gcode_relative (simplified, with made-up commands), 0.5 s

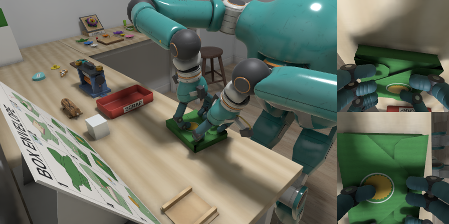R 425 -88 33, -14 1 -99, -99 10 14, 38, tips 0 -31 133, 12 24 130, -12 23 131. L 437 -31 31, -6 -50 -87, 100 -7 -3, 40, tips 0 29 129, 12 -28 131, -12 -28 131. Base. Camera 843 329 436, -52 -68 -53, -77 64 -7

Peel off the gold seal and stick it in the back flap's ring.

T1 G91 G1 X-7.3 Y-1.2 Z-8.1 A0.0 B0.0 C0.0 S32.4
T1 M100 (thumb) 0.0 4.3 -2.6
T2 G91 G1 X0.2 Y-0.4 Z-0.8 A0.0 B0.0 C0.0 S39.3
